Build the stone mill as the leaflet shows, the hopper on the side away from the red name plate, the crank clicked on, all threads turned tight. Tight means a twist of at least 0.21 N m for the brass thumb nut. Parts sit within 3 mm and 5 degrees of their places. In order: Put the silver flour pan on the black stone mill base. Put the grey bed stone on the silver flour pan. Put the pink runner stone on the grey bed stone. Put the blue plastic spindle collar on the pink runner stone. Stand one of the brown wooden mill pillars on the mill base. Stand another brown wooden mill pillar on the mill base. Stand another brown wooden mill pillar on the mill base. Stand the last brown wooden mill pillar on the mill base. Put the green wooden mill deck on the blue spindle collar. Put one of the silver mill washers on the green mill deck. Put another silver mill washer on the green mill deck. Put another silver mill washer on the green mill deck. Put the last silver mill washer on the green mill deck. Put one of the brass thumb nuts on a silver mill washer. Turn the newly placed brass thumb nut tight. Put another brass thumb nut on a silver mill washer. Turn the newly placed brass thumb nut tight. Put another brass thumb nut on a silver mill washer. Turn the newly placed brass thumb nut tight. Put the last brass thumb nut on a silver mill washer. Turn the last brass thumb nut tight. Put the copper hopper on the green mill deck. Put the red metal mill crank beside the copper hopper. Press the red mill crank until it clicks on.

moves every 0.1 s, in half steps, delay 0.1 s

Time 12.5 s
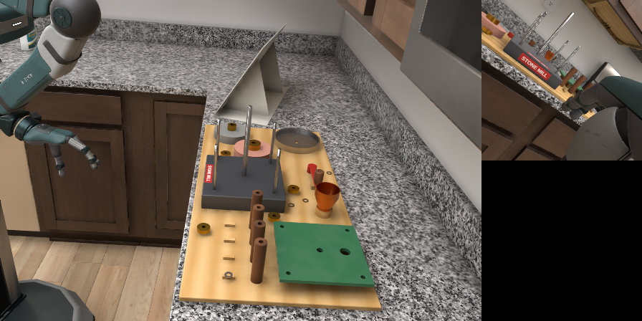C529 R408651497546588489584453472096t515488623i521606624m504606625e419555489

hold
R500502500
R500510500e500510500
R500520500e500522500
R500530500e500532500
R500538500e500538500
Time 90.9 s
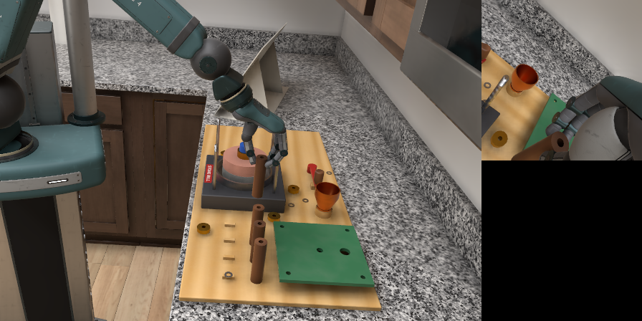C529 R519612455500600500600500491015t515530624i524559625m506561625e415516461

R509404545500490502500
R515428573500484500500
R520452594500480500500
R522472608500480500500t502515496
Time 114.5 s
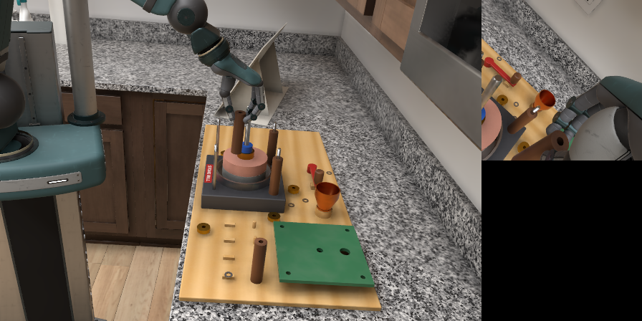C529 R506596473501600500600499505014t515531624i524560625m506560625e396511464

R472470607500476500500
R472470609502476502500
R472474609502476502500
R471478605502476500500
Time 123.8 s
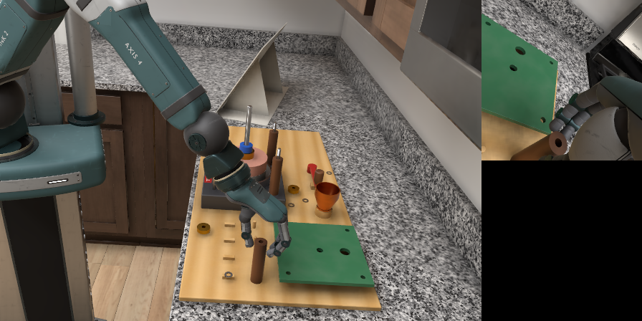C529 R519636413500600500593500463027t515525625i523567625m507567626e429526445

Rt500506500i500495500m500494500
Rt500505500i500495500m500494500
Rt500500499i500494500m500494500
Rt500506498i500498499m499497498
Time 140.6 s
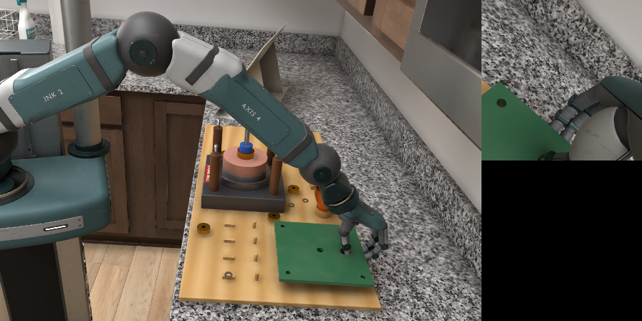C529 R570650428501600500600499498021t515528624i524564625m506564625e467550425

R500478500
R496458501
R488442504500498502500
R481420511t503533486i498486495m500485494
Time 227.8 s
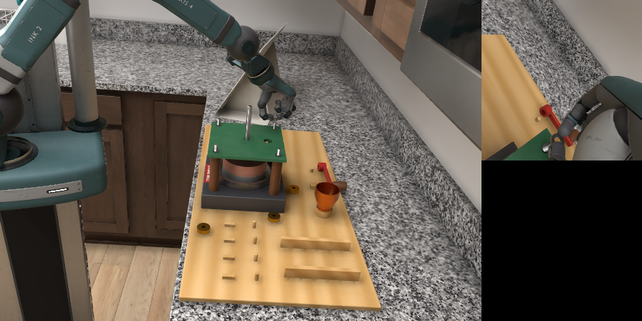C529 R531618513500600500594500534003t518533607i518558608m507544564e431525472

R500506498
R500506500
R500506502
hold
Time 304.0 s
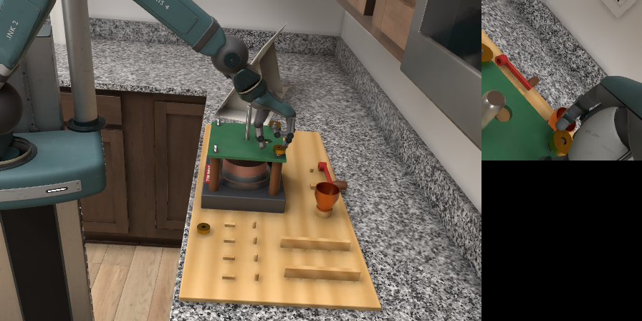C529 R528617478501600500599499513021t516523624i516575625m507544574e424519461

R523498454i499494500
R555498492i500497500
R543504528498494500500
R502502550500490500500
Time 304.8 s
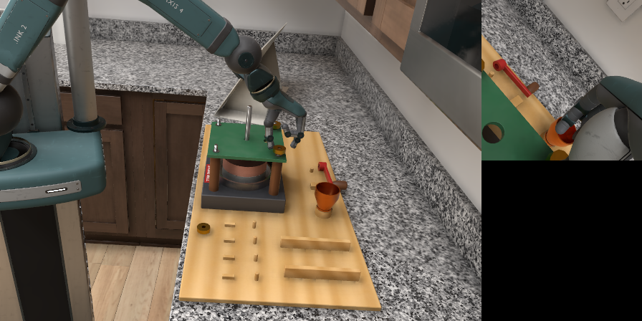C529 R533617483500600499599500516023t514520625i515571625m507544574e429522462

R457496470502504498500t501502500
R496496450500510498500t499500500
R513504439500512502500
R504504433500514502500i499496499
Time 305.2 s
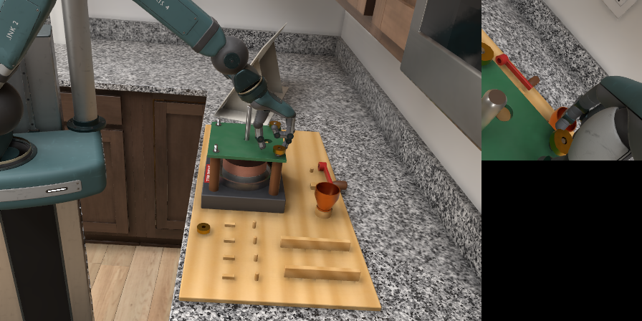C529 R527617479501600500599499514021t517523624i516575626m507544574e424519461

R523498454i499494499
R555496492
R543504528498494500500i500499500
R501504548500490500500i500501500
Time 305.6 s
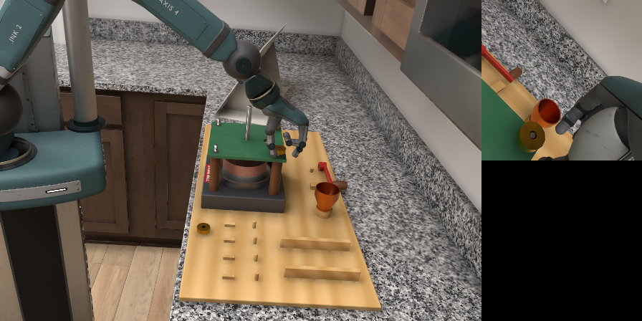C529 R533617471500600500600500508020t516523624i515571625m507544574e428521459

R487496561500488498500
R496496565500490500500
R476500542500494500500t507505500
R441502511
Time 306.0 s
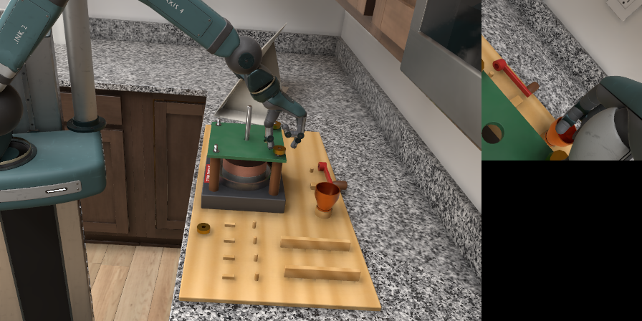C529 R533617483500600500599500516023t514520625i515572625m507544574e429522462

R441496495t501502500
R473496498500500500500t499500500
hold
hold
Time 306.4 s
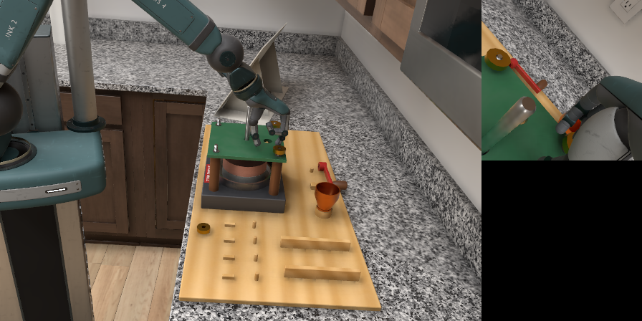C529 R525617483500600500599500517020t516523625i515572625m507544574e422519462

R512498474500504500500
R520498448500510500500
R514502435500514500500
R500502433500512500500i499496500
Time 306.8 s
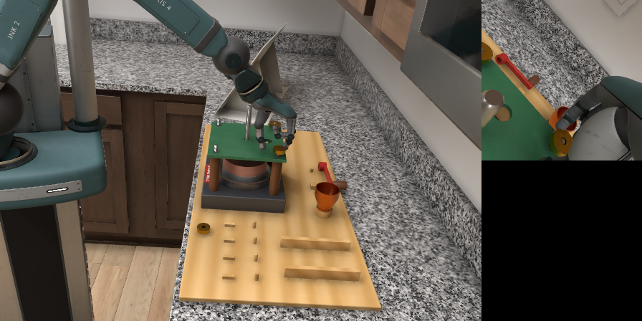C529 R528617477500600500599500512022t516523625i516575625m507544574e424519461

R524498456500508500500
R558498493500502500500
R543504528500496500500
R499502549500490500500
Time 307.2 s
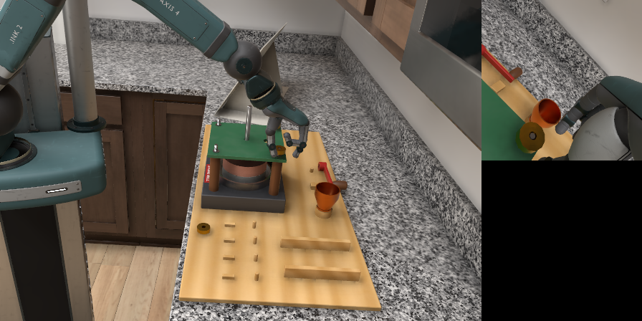C529 R535618471500600500600500508020t516522625i515571625m507544574e428522459

R485496561500488498500
R496496563500488498500i500501500
R476500542t507505500
R442502507t504507499
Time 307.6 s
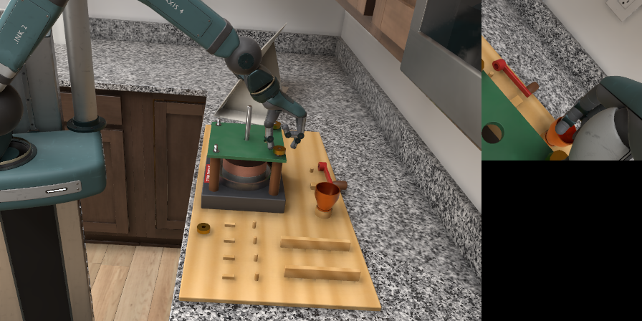C529 R533617481500600500599500515025t513517625i515571625m507544574e429522462

R455496470500504500500t501502500
R496496450500510500500t499500500
R513504439500514502500i500499500
R504504433500514502500
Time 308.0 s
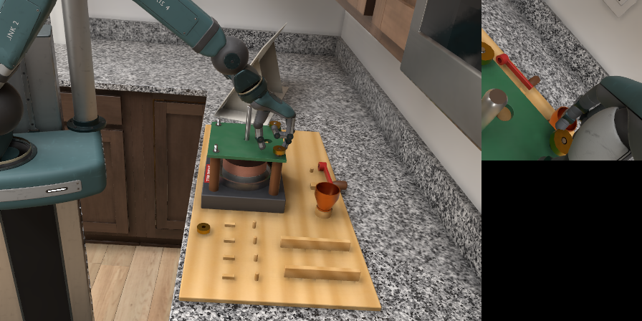C529 R528617478501600500599500512022t516523625i516575626m507544574e424519461

R523498454i499494499
R557498491
R543504528498494500500i500499500
R501502548500490500500i500501500
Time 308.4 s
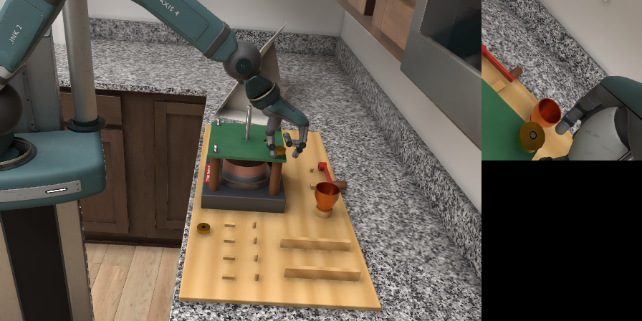C529 R535618471500600500600500508019t515523625i515570625m507544574e428522459

R485494561500488498500
R496496563502490498500t506501500
R476502542500494500500t507505500
R444502507t505506499
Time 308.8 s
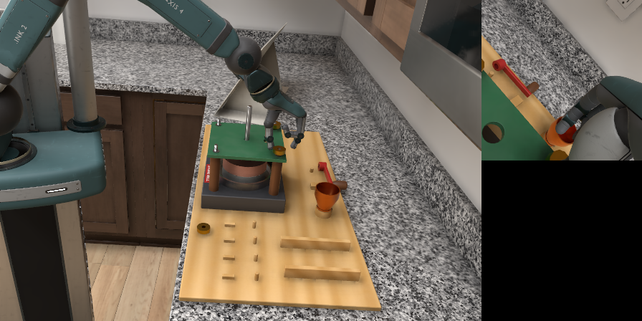C529 R533618483500600500599500516023t514520625i515571625m507544574e429522462

R457496470500504500500t501502500
R496496450500510500500t499500500
R513504439500512500500
R504504433500512500500i499496500
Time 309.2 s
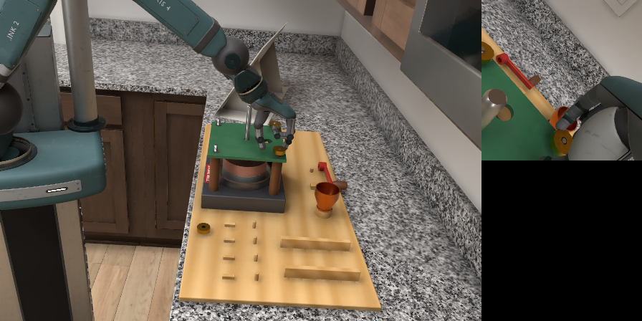C529 R528618478500600500599500513022t516523624i516575626m507544574e424519461

R521498454500508500500i499495500
R555498492i500497500
R545504528500496502500i500499500
R501502548500490500500
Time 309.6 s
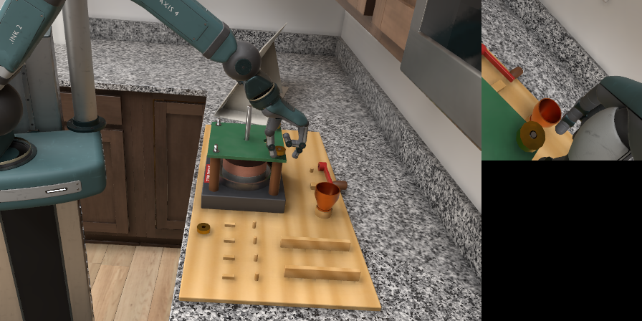C529 R535618471500600500600500508020t516522624i515571626m507544574e428522459

R485494561500488498500
R494496566500488498500
R476502542t507505500
R443502509
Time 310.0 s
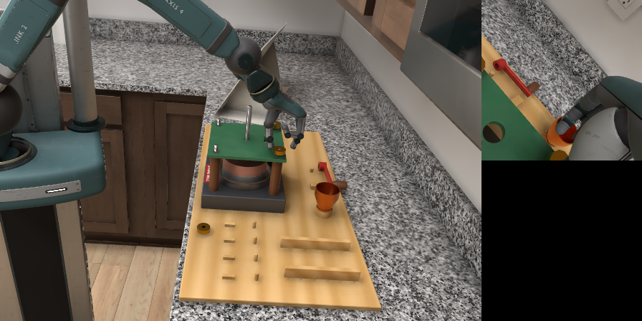C529 R533618483500600500599500516022t514520625i515571626m507544574e429522462

R443496495t501502500
R473496498500500500500t499500500
hold
hold
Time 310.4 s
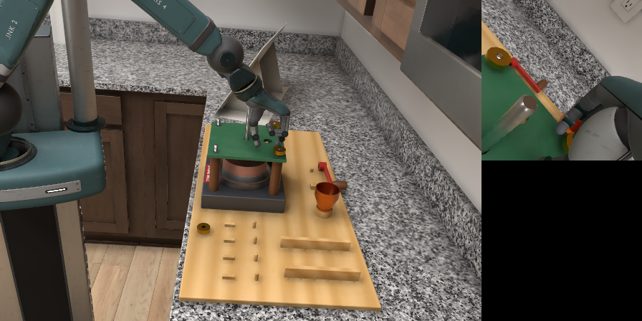C529 R525618483500600500599500517020t516523625i515571626m507544574e423519462

R510498474500506500500
R521498450500510500500
R515502437500512500500
R502502431500512500500
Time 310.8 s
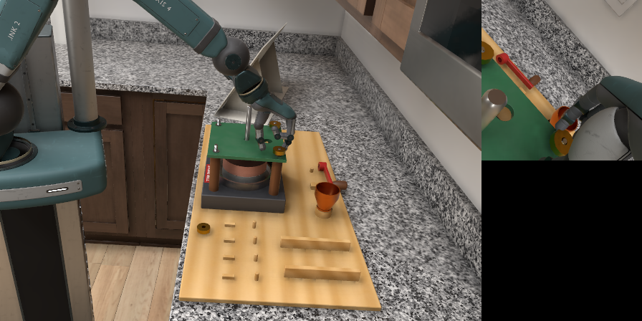C529 R528618478500600500599500513022t516522625i516575626m507544574e424519461

R523498454500508500500i499495499
R555498492
R543504528500496500500
R501502548500490500500
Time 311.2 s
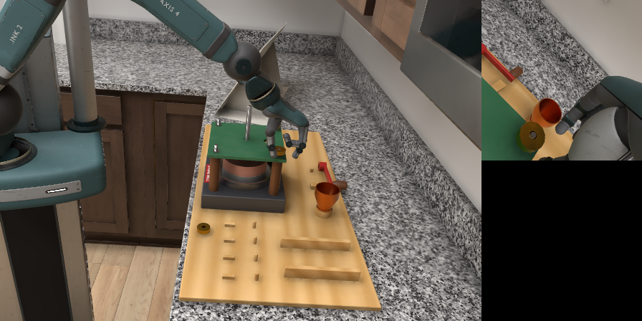C529 R535618471500600500600500508020t516522625i515571625m507544574e428522459

R485494561500488498500i500501500
R494496564500488498500
R476500542t507505499
R444502507t504506499
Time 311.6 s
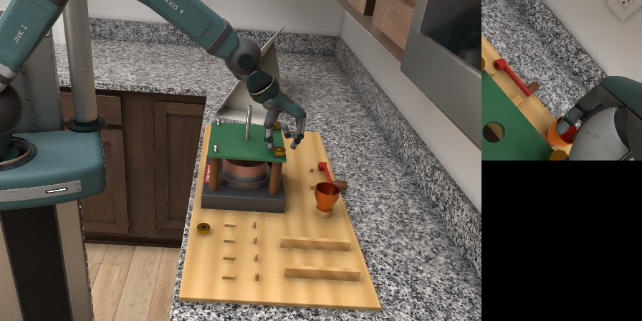C529 R533618483500600500599500516023t514520625i515572625m507544574e429522462

R457496470500504500500t501502500
R499496454500510500500t499500500
R529502467
R526504482i499497500
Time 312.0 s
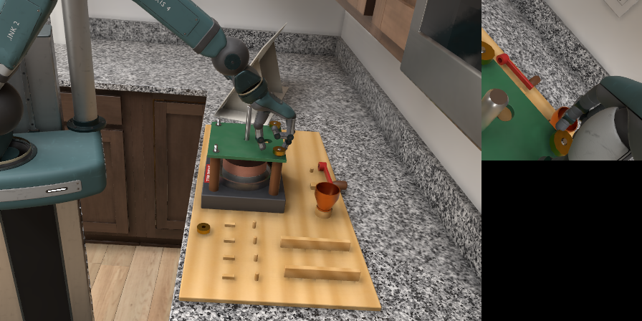C529 R528618478500600500599500513021t516523624i516574626m507544574e424520461

R509498493i500497500
R502498500i500499500
hold
hold
